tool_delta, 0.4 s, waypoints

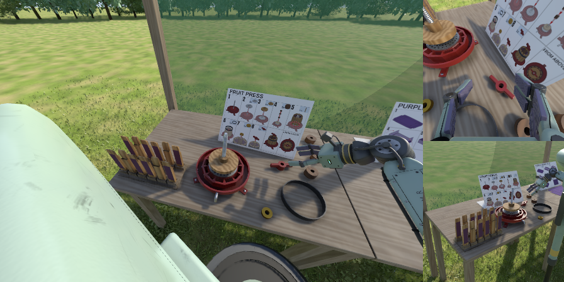R 354 453 374, -51 70 50, 70 0 71, 82. Base. Camera 1351, 0 69 72, 100 0 0

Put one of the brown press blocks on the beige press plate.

R404584482491499510500
